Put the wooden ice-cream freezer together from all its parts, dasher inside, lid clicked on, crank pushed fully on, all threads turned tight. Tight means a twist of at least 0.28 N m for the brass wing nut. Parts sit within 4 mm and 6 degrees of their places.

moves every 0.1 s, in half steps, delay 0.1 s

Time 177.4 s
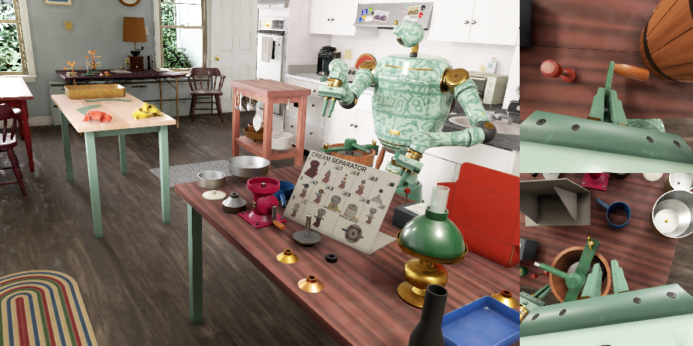C519 R581597724483593469413500550015e616587795 L658661691462592489473500596009e749601708

R532534505515466493500 L500478500503534485500
R532532505513466495500 L500478500503534485500
R532534507513464495495 L500480498501534485500
R532534507516464496500 L500480498501536485500
R532534505516464496500 L499478496499536486500
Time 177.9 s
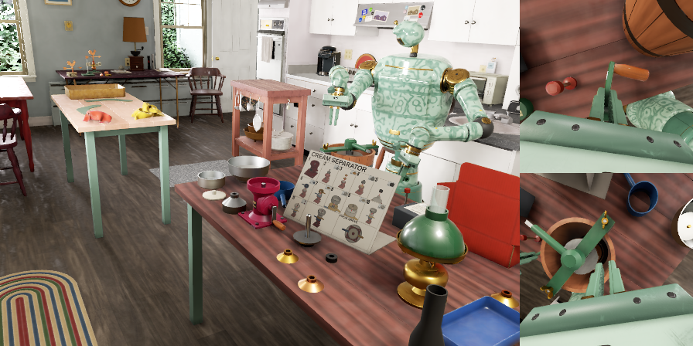C519 R589607725496598478402500518010e615588796 L658656691474597501506500600009e742596705

R532532505514466499500 L497480497497534486500
R530532507514466499497 L497480497497534486500
R530532507514464499500 L495480495496536484500
R528534508515464501495 L494480493494536485500
R530534505515464503500 L494480493493534487500
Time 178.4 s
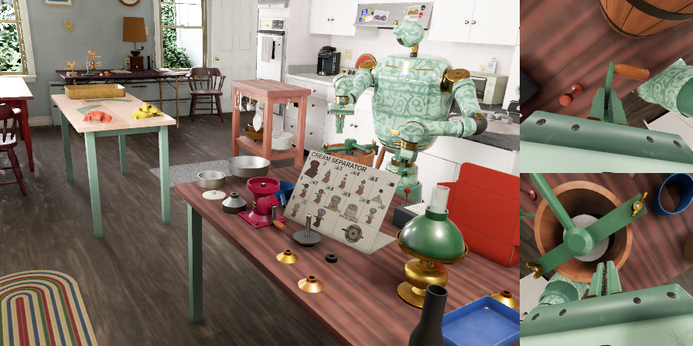C519 R598616727501600491401500485000e616588796 L657651689489599505539500592009e733592703

R528530506515468503500 L494480493493534487500
R524524505511472504500 L492482494493534487500
R515516505507480503500 L490482492491534488500
L490482490489536488500
L488482491490536490500
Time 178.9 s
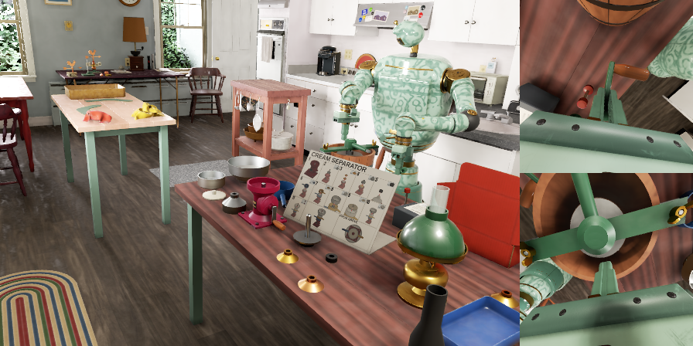C519 R603622728500600500407500464000e617589795 L655647687501600499567500574009e724589703

L487482489490534490500
L485482489488534491500
L485482489488534491500
L483484490488536493500
L483484488486536493500
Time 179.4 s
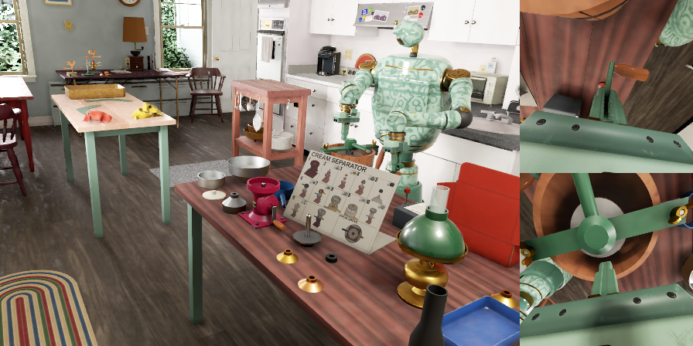C519 R603622728500600500407500464000e617589795 L651642684507599487588500548009e718586703

L483482488485536495500
L483482488485534495500
L481484488487534495500
L479484490487534497500
L479484490485536497500
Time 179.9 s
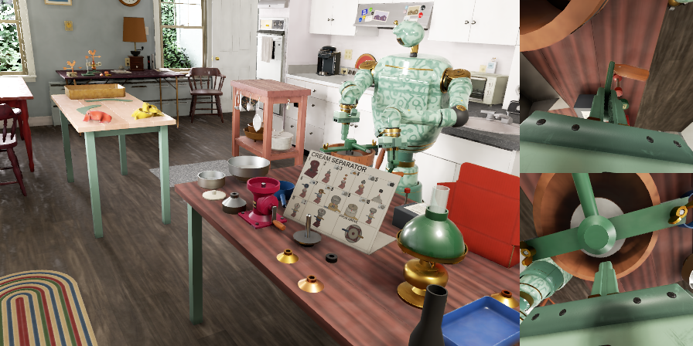C519 R603622728500600500407500464000e617589795 L645639680505596471599500517009e714585704

L481482488484536500500
L479482488485536499500
L479484488486534501500
L477484489484534502500
L479484488484536504500
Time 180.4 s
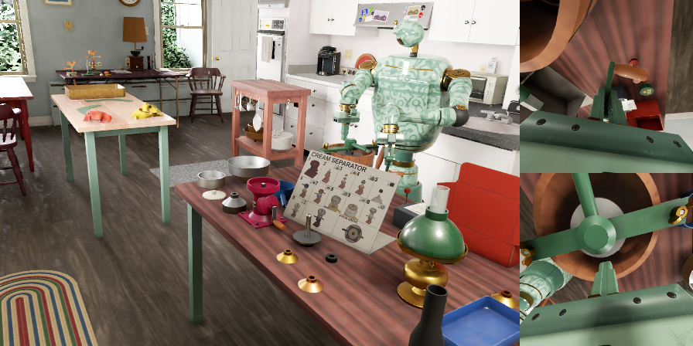C519 R603622728500600500407500464000e617589795 L639635677493590458599500483009e715585704

L477482491486536503500
L477482491487536505500
L477482491487534505500
L478484493487534507500
L478484493485536507500
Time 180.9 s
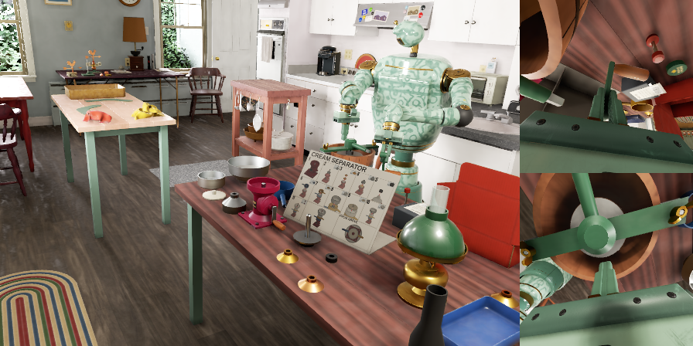C519 R603622728500600500407500464000e617589795 L633630674473584452588500452009e719584702

L478484493488536509500
L478486495488536509500
L479490497488534511500
L481496498490534510500
L484498502490536510500
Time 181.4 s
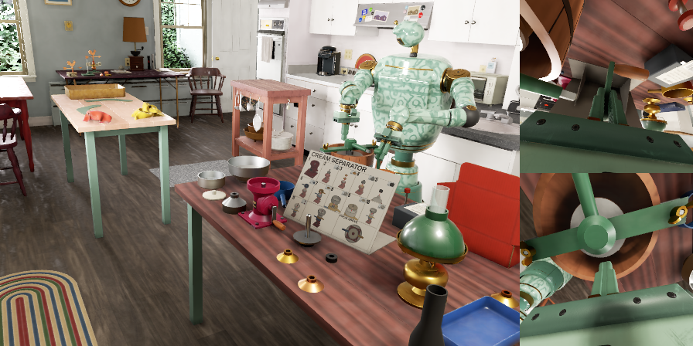C519 R603622728500600500407500464000e617589795 L627628672451575456567500426009e726584701

L486502503491536512500
L487508505493536512500
L491512506494534512500
L494514508494530512500
L497510505496522509500
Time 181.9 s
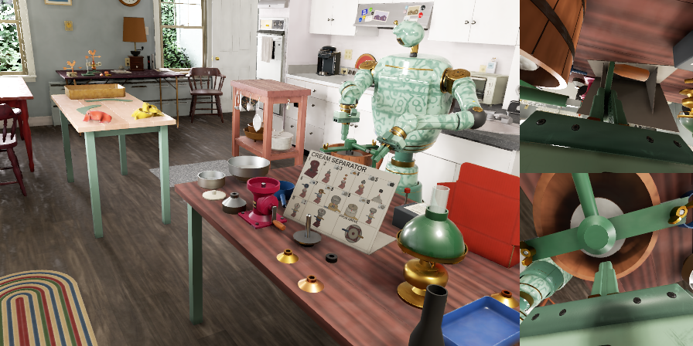C519 R603622728500600500407500464000e617589795 L623630673431566470540500408009e732586700

hold
R500500502
L500498502
hold
hold
R503502493500498500500 L496500511498500499500
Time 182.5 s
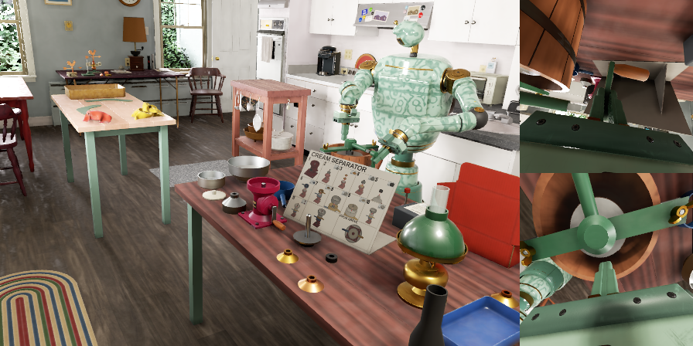C519 R603622728500600500407500464000e617589795 L623631674429564473536501407009e733586700

R507506486 L492502518
R508508482502498500500 L492502520
R509506484 L494498518
R506502488 L494498518500500498500
R503500495 L494498520
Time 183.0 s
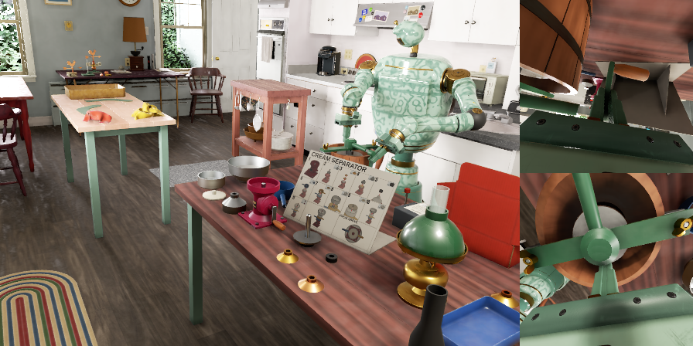C519 R604624724500600501407501463000e622586791 L621631678429565472537499407009e731587701

R501500498 L491500525
R501500496 L488500529498502499500
R503500495 L486500536498506499500
R503500493498498499500 L484500539
L487502534
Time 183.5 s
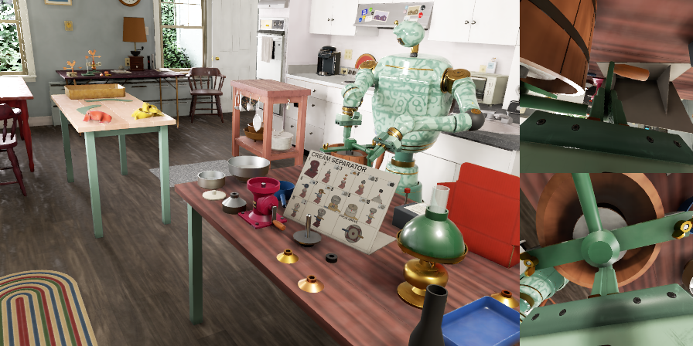C519 R604624723501600501407501463000e622585791 L620631681430565470537498407009e730588701

R503500493 L489500525
hold
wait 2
R504500491 L489502525
R506500488 L488502529
R506500488498500500500 L488500529
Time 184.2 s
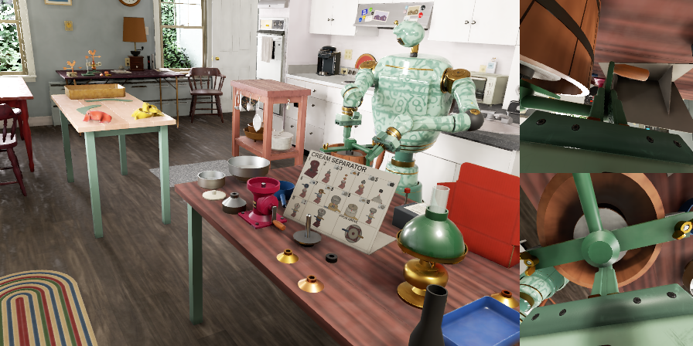C519 R604624723501600501407501463000e622585791 L620631683430565470538498407009e730588702

hold
hold
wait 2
R503500493 L493502514500506500500
R500500500 L497502503502504501511
L500502500
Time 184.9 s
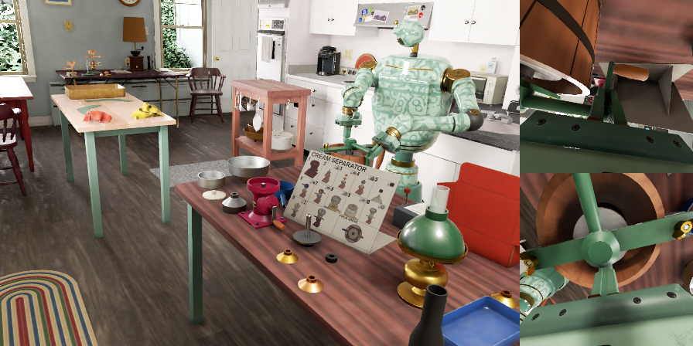C519 R604624723501600501407501463000e622585791 L620631683430565471537499407010e730588701

hold
L502498500
L504498501
L513494505
L527490510
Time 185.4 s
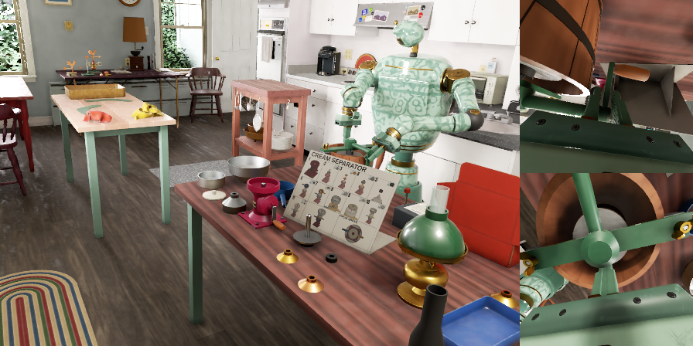C519 R604624723501600500407501463000e622586791 L620631683429565472536499407020e731588701

L534488513
L533488511
L525494494
L513496476500500500489
L493488463
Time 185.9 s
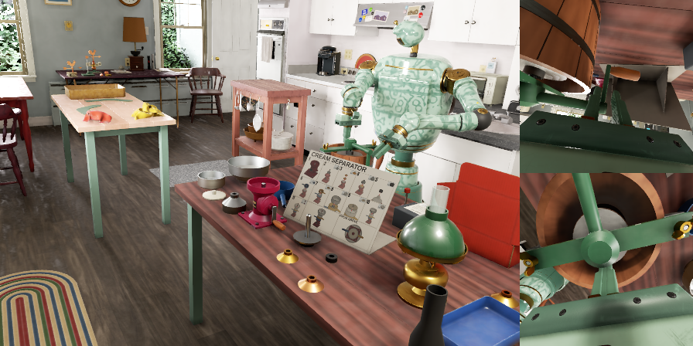C519 R604624723501600500407501463000e622586791 L628629683429565472536499407017e738586700

L478478458500500500492
L469476472
L473480488
L483488498
L494494499500500500500
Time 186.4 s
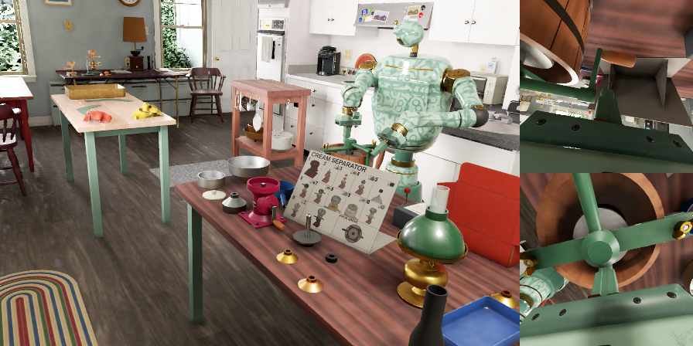C519 R604624723501600500407501463000e622586791 L622624676429565472536499407000e732583699

hold
hold
hold
R501498498 L500500508
R503498495 L495500515
R504498491 L492498520
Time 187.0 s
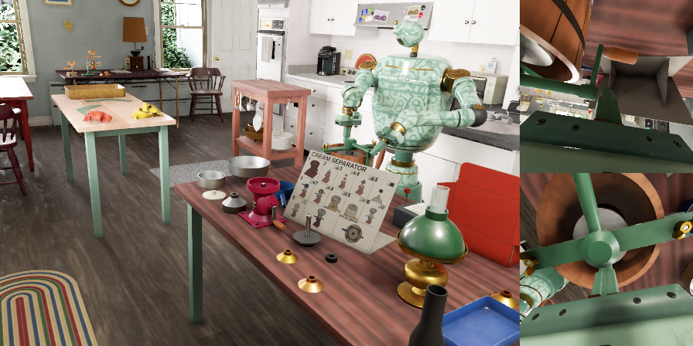C519 R604624723501600501407501463000e622585791 L621624677429565472536499407000e731583699

R506498488 L491498523
R507498486 L488498529
R509498484 L485498534
L483498535
hold
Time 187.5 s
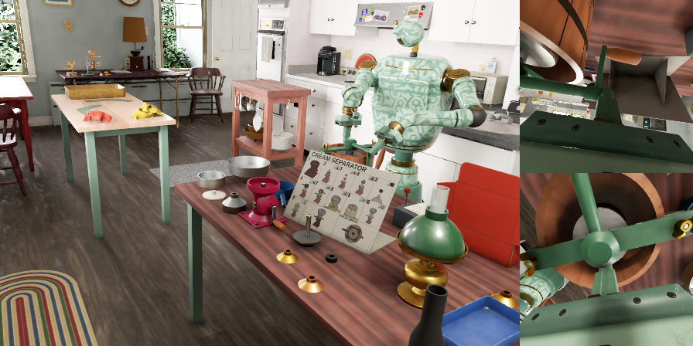C519 R604624723500600502407501463000e623584790 L621624678431565468539496408000e730584700

hold
hold
hold
R504498493 L489498523
R501494504 L496496511
R494476520e468512522 L514490491
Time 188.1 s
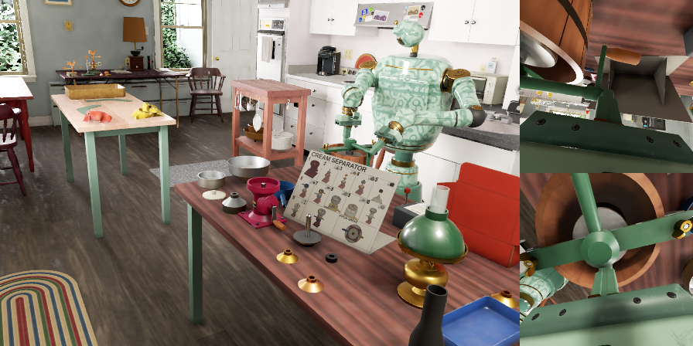C519 R604624723500600502407501463000e622585791 L621624678431565469538497408000e731584699

R489452533498500499516 L533478472502504501510
R491434531 L548458479503502495500
R497428515500500500522 L551448497507500486515
R499442506 L538446506509500477500
R499464506 L525450509510500473508
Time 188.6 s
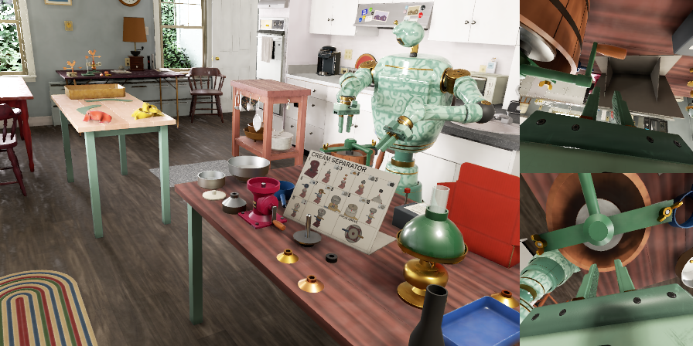C519 R602610728500600500407500463032e611580795 L630615675434570474537500407025e738575696

R497484505 L514460507509500477500
L510470506506500482500
R502498500 L507484503
hold
hold
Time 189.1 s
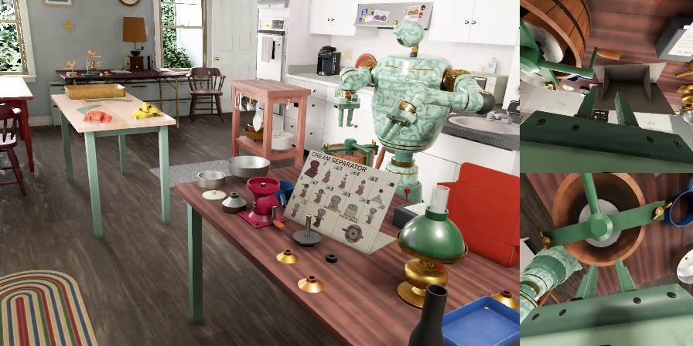C519 R602607729501600500407501463032e610579795 L633607676445581478536499407033e735568695

hold
hold
hold
hold
hold
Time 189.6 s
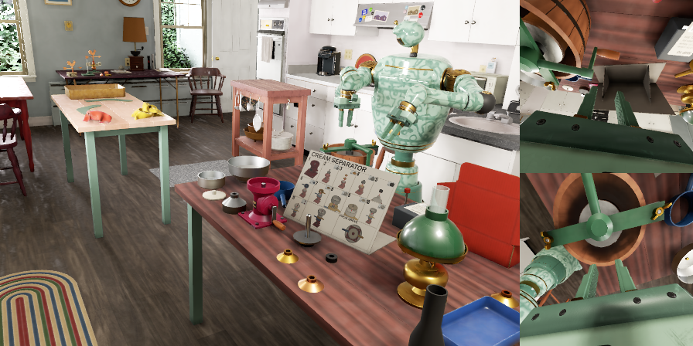C519 R602607729501600500407501463032e610579795 L633607676445581478536499407033e735568695

hold
hold
hold
hold
hold
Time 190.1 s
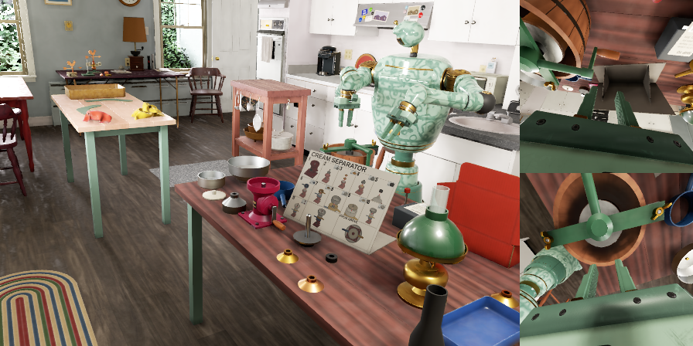C519 R602607729501600500407501463032e610579795 L633607676445581478536499407033e735568695

done
